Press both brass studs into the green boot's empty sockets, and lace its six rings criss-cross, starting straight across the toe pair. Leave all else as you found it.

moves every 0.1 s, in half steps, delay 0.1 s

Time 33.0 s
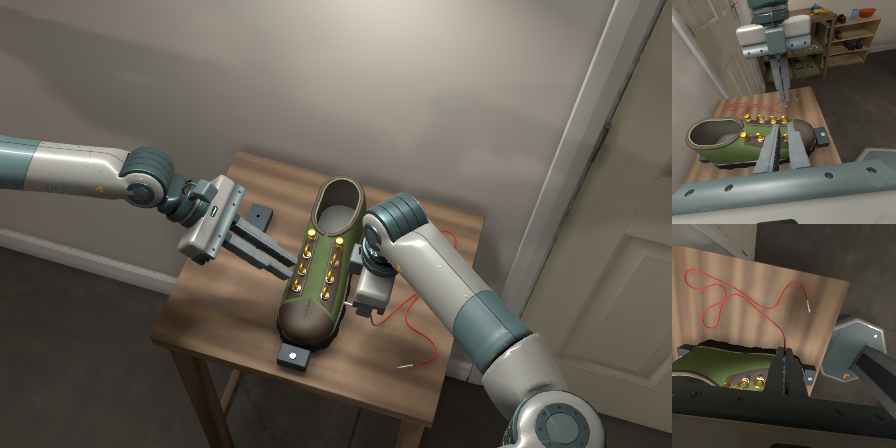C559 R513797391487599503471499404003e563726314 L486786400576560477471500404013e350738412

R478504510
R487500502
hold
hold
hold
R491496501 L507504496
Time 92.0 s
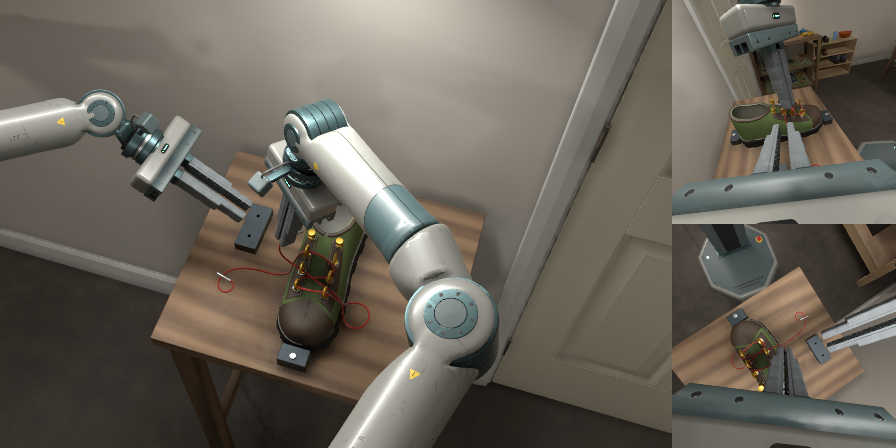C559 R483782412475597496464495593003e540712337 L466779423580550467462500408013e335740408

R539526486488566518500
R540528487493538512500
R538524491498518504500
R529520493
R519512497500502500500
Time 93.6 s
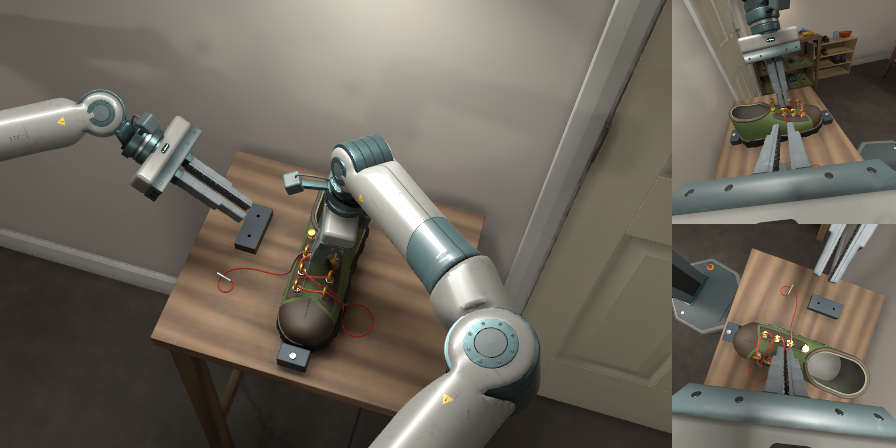C559 R496791410482598502513501599003e545711333 L466779423580550467462500408013e335740408

R516508499495522460500
hold
R508500497499508484500
hold
hold
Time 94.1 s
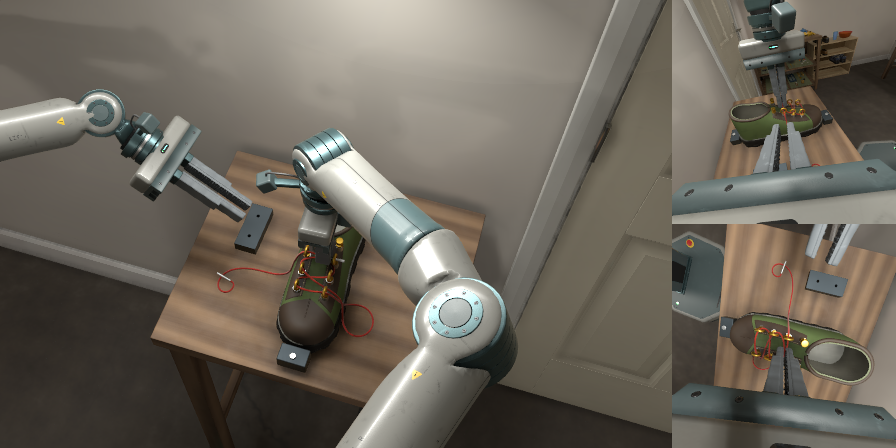C559 R498792410500600500523500597003e538705337 L466779423580550467462500408013e335740408

hold
hold
R499498498500500500510
hold
hold
hold
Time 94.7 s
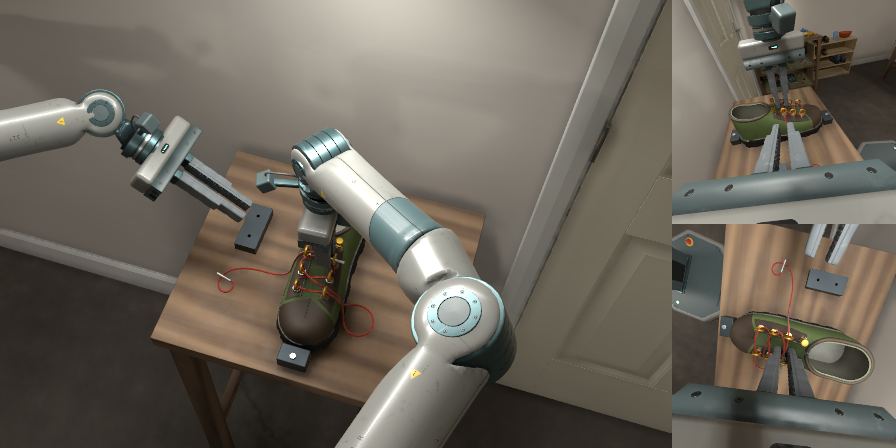C559 R498792410500600500523500597013e538705337 L466779423580550467462500408013e335740408

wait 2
R499486496
R498472497
R501464497
R507464496500502500500
R527476489500504500500
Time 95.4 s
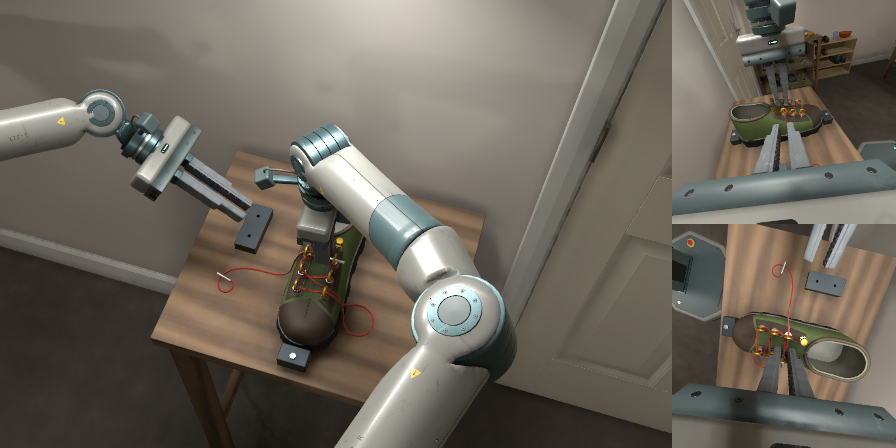C559 R498789410500600500523500597013e538703337 L466779423580550467462500408013e335740408

R545486484500506500500
R552498484
R546506486501504502500
R529518490
R513528494
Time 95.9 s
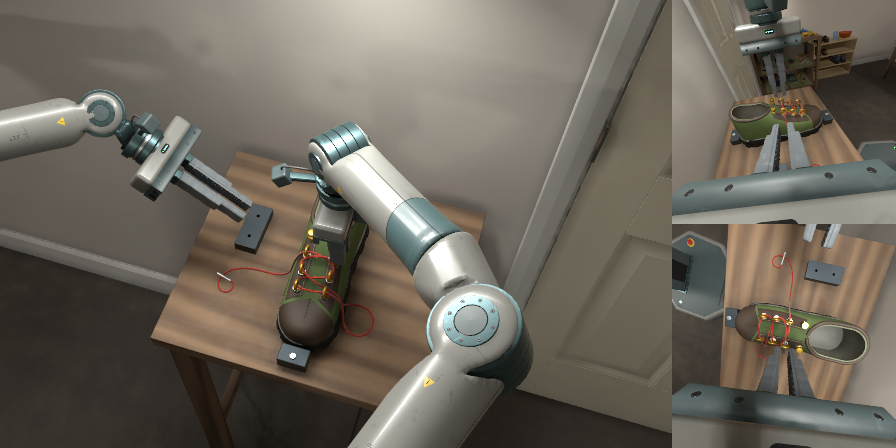C559 R506787408500600500526500597013e543703333 L466779423580550467462500408013e335740408

R502534496
R499534498
R496524498
hold
hold
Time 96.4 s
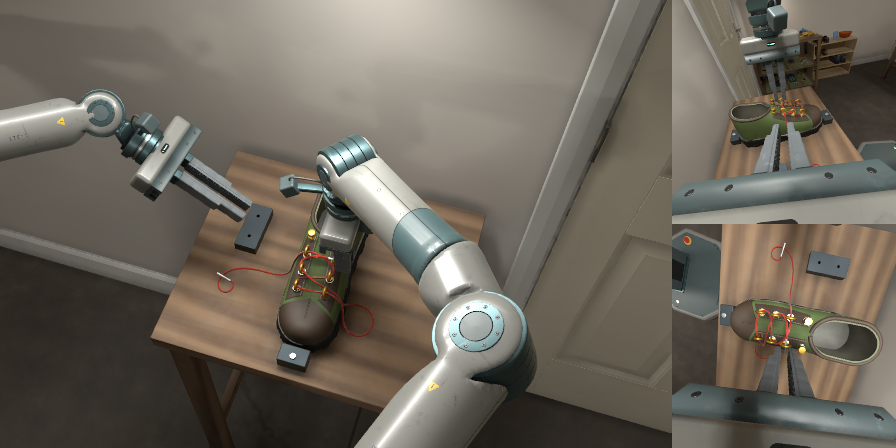C559 R506793408500600500526500596013e543706333 L466779423580550467462500408013e335740408

R501498497
hold
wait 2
R501498497500500500487
hold
hold
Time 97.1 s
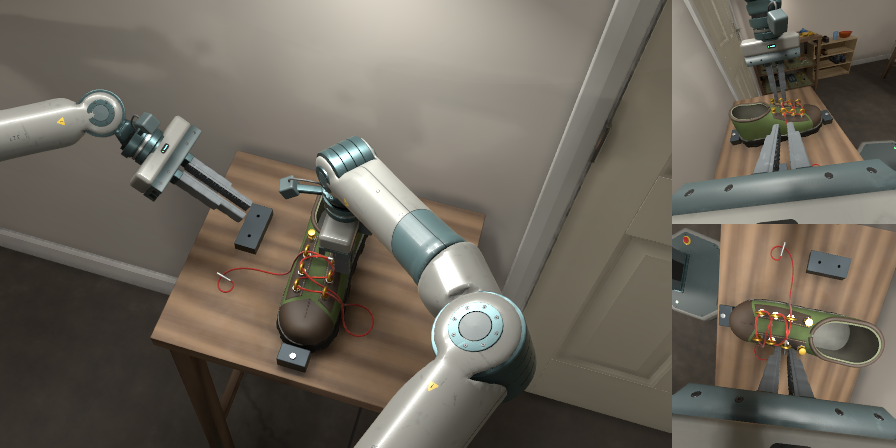C559 R506793408500600500526500596004e543706333 L466779423580550467462500408013e335740408

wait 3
R508496494
R518492495
R534480496499496496500
R549464501500492490500
R563442511502484484500
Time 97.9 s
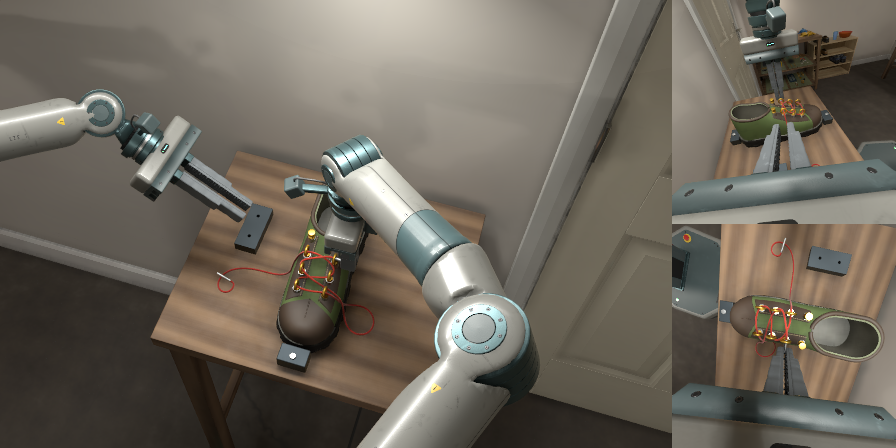C559 R510792408501600499525500597004e544705332 L466779423580550467462500408013e335740408

R573422518501480480500
R580410525500476476500
R584406528501474473500
R587402528500472471500
R588400530501472473500
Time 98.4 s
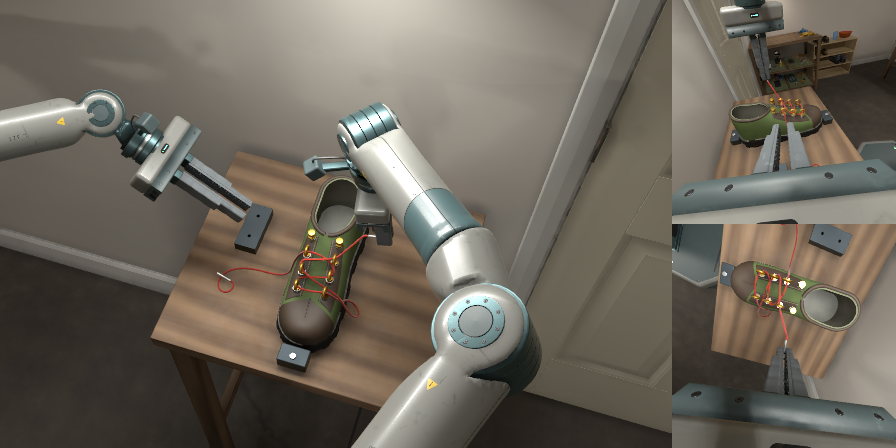C559 R526775413517599502509497600003e542696332 L466779423580550467462500408013e335740408

R585400529501472473500
R586400531501472473500
R586400531501472470500
R586400531501472470500
R585400529503472472500
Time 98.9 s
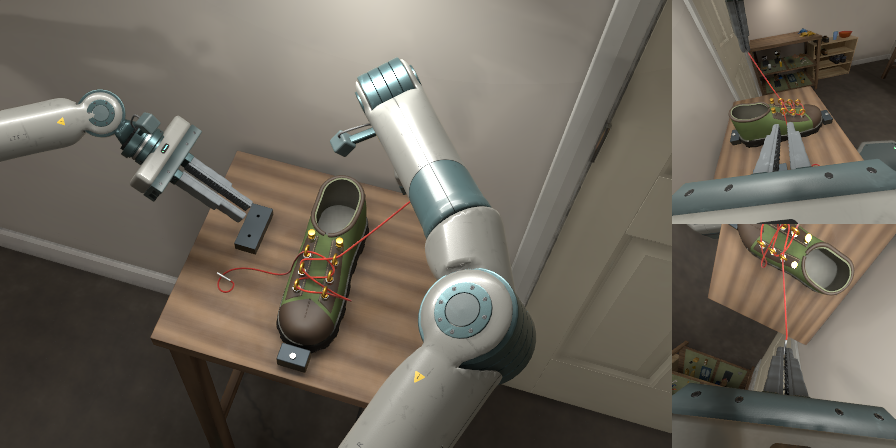C559 R543755420534594507488497599003e538688331 L466779423580550467462500408013e335740408

R582402529501474473500
R576410526500476476500
R561426522500480478500
R541450514
R522472504502494492500
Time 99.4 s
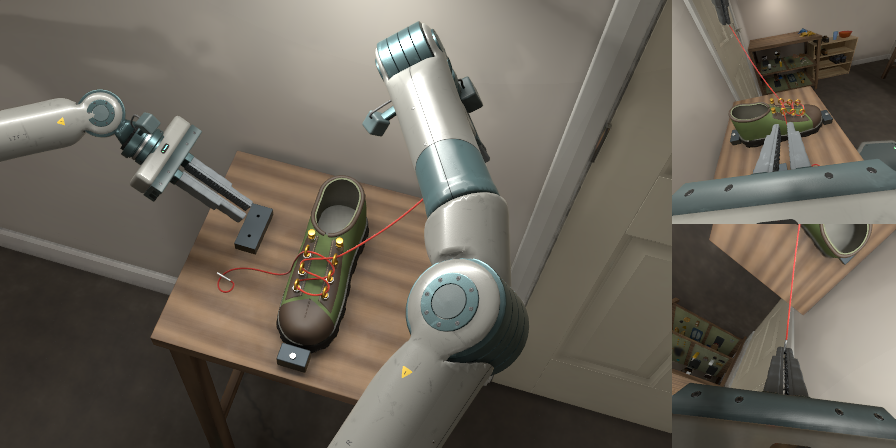C559 R557739425547587513473500596003e535682331 L466779423580550467462500408013e335740408

R509490499
hold
hold
hold
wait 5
R498532497497498507500e500518510
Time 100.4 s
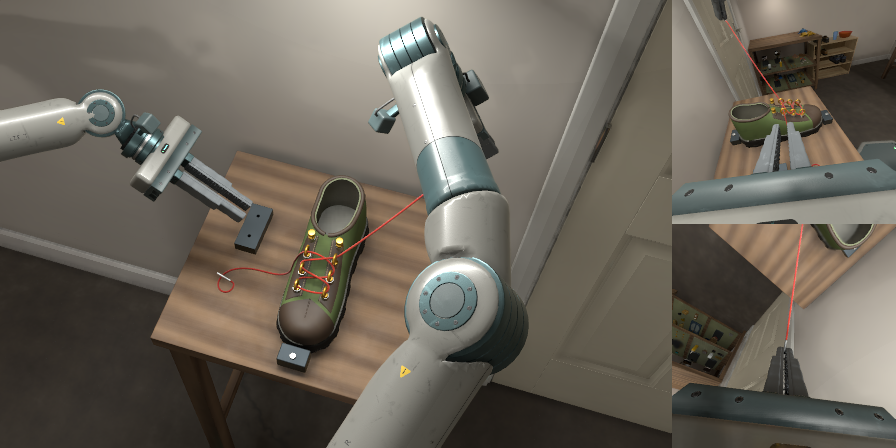C559 R558738426548587514472500596003e535682331 L466779423580550467462500408013e335740408

R493568500495496513500
R489614502493494522500
R486642505490492528500
R483662504491492533500
R481668504489492534500
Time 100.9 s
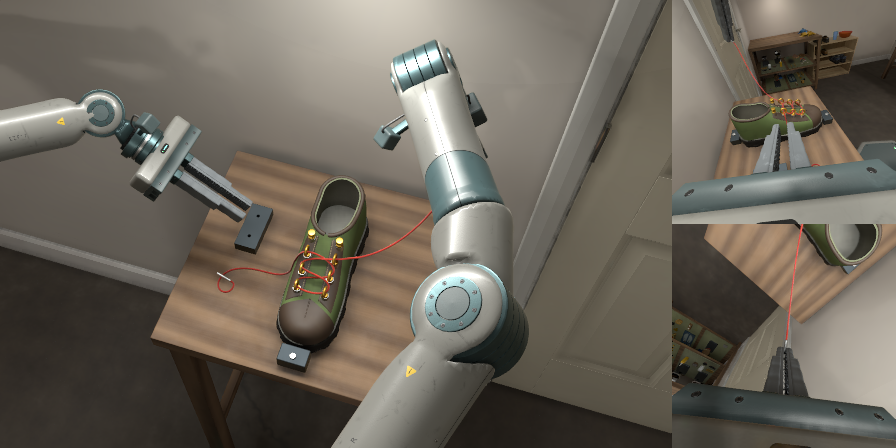C559 R556759427535593510468501595003e538693334 L466779423580550467462500408013e335740408

R481668504489492534500
R479666505489492534500
R479668505489492534500
R481662504490492531500
R484632501491494526500
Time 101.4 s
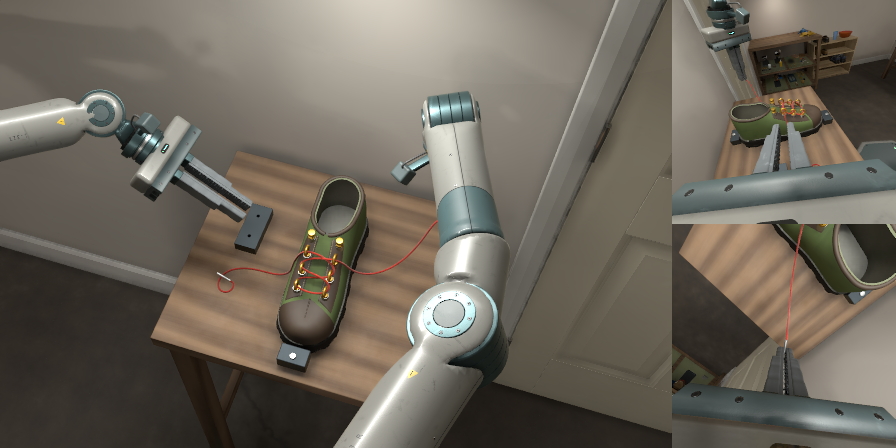C559 R552793429511599504463501593003e536717341 L466779423580550467462500408013e335739408

R490596500495496518500
R492568498496496512500
R493556497498496508500
R493554493497498507500
R493542490e449546520
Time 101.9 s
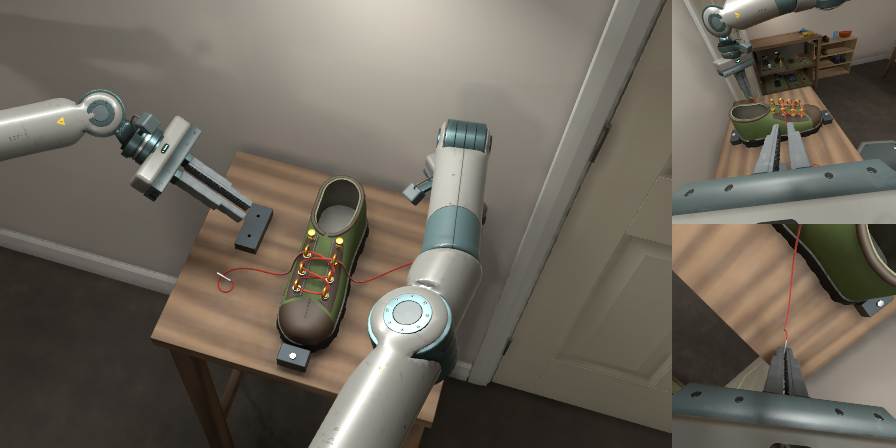C559 R550810430501600500460500592003e524732348 L466779423580550467462500408013e335739408

Re472528509
R498508489
hold
hold
hold
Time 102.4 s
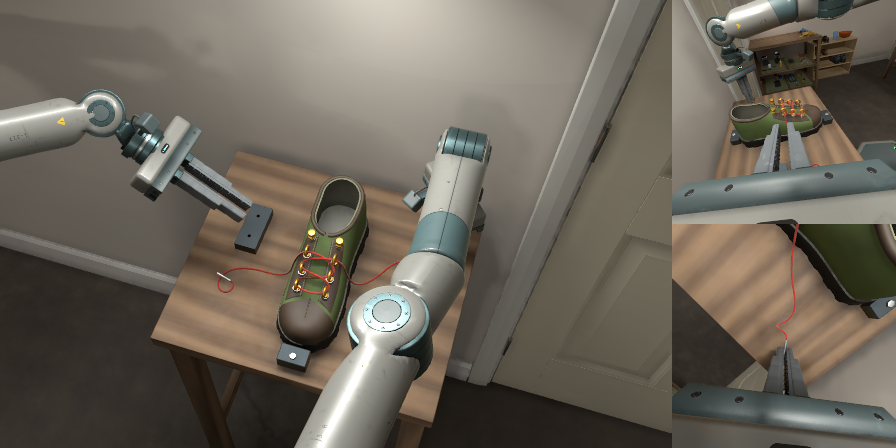C559 R550813429501600500460500592003e520735350 L466779423580550467462500408013e335740408

hold
hold
R498498489e510498493
R496502483e540492480
R494506473501500502500
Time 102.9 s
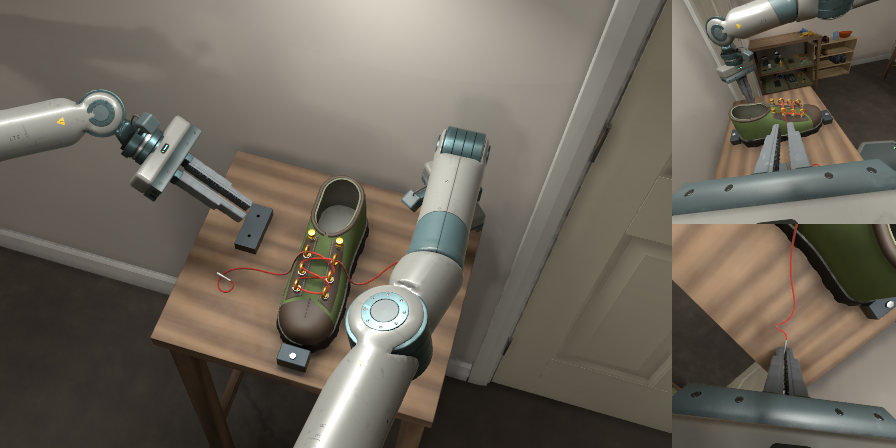C559 R550813429501600500460501592003e522734349 L466779423580550467462500408013e335740408

R490512463
R488516457
R486516459
R487514463
hold
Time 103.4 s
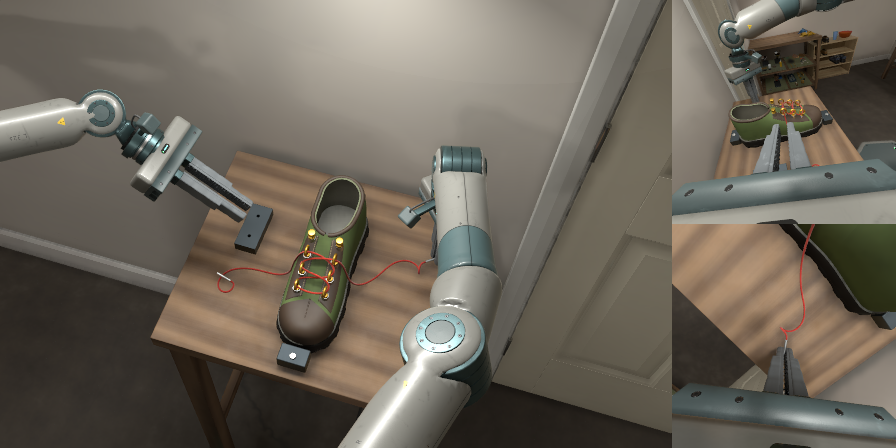C559 R548816423500600501460500592003e538730339 L466779423580550467462500408013e335740408

hold
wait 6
R498496497
hold
hold
R499498496
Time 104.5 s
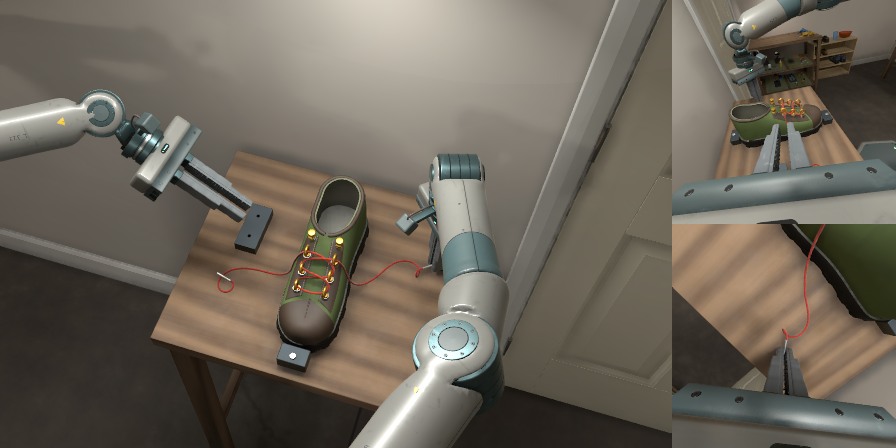C559 R547817422500600500460500592003e540730338 L466779423580550467462500408013e335740408

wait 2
R499498496500500500536 L496492498502500499540
L494484499502500499540
L490476500500500500540
R499496496 L487470502500500500520
R501488497 L485466503
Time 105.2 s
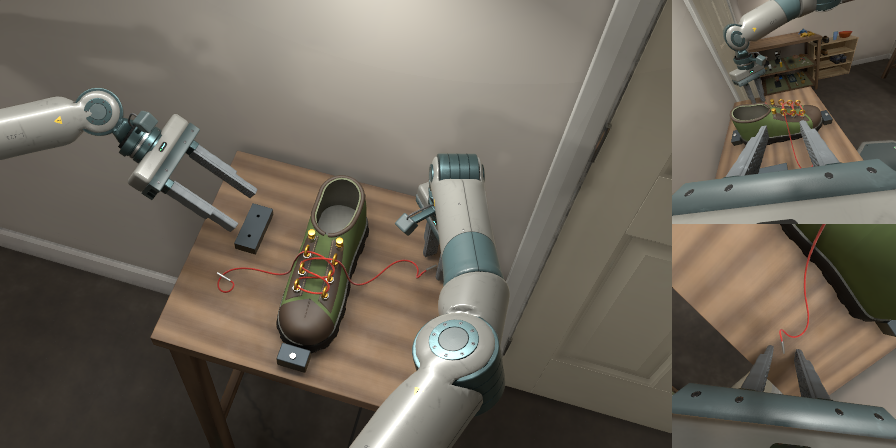C559 R547817421500600500460500592039e540730338 L465777423580550467462500408069e334739408

R499474496501500502531 L485464503
R498446494 L486464500
R497418488 L486464500
R493394483500500500500 L484464501
R490380475 L484464501
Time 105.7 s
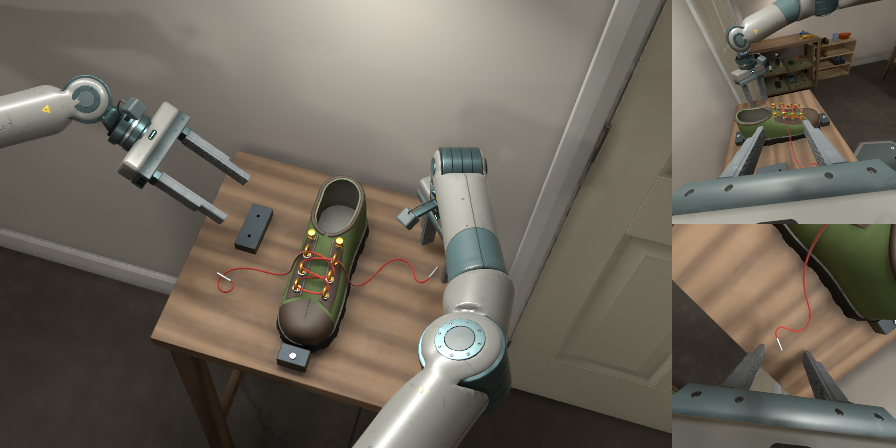C559 R547809421499600501460499592070e543723336 L462770424580550467462500408070e331736408

R487374470 L484466501e498480501
R486374469 L487468499
R488388472 L490476500
R489408476 L494484499
R493440483
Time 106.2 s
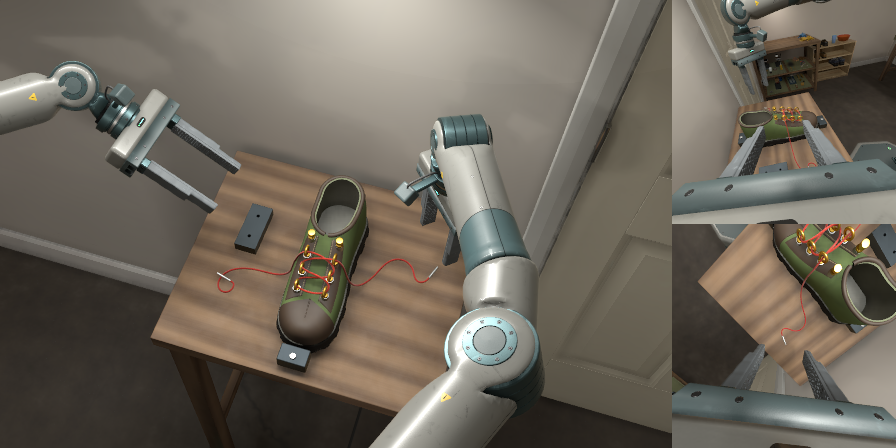C559 R544785416500600501460499592070e548708330 L459764425580550467462500408070e329732407

hold
R498488494
hold
hold
hold
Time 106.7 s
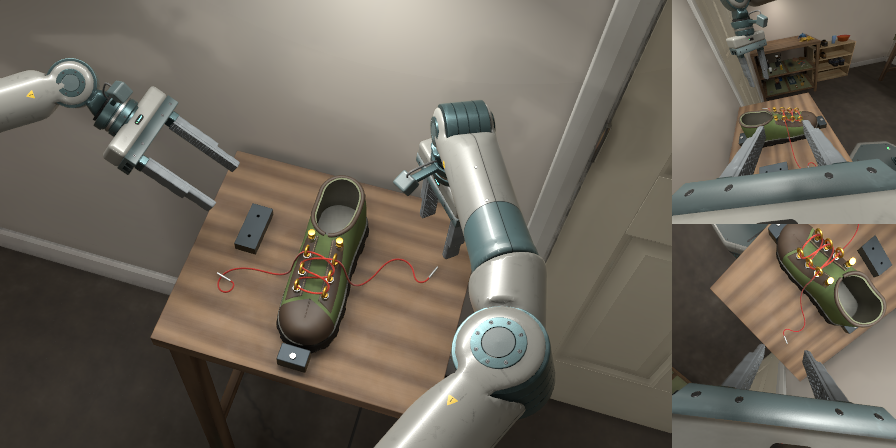C559 R544779415500600500460500592070e548706329 L459764425580550467462500408070e329732407

hold
hold
hold
hold
hold
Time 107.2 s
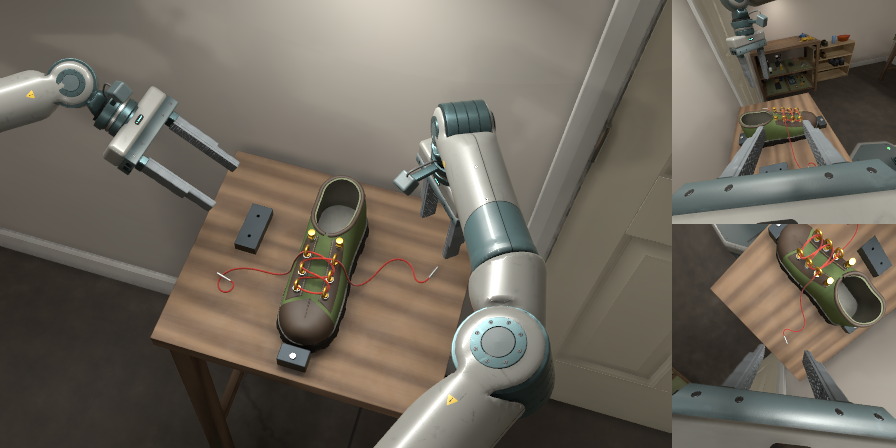C559 R544779415500600500460500592070e548706329 L459764425580550467462500408070e329732407

hold
hold
hold
hold
hold
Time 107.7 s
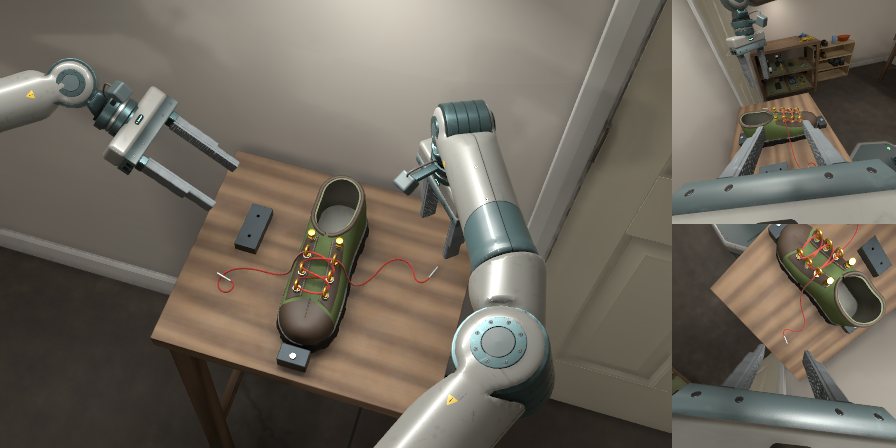C559 R544779415500600500460500592070e548706329 L459764425580550467462500408070e329732407

done
